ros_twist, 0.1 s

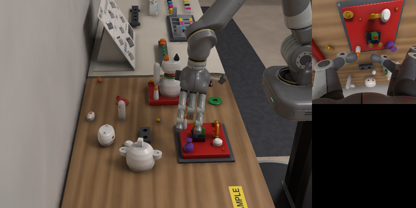R 484 192 104, 8 3 -100, 16 99 4, 34, tips 0 -30 158, 30 124 158, 0 28 160, -30 125 157. Base. Camera 647 1365 904, -3 -84 -54, -100 4 0

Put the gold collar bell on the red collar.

twist: {linear: {x: 0.076, y: -0.070, z: -0.019}, angular: {x: 0.06, y: 0.04, z: -1.67}}
gripper: {position: 0.034}
thumb: {thumb_x: 0.000, thumb_y: 0.000, thumb_z: 0.000}
index: {index_x: 0.000, index_y: 0.000, index_z: 0.000}
middle: {middle_x: 0.000, middle_y: 0.000, middle_z: 0.000}
ring: {ring_x: 0.000, ring_y: 0.000, ring_z: 0.000}
cmd_vel: {linear: {x: 0.000, y: 0.000}, angular: {z: 0.00}}
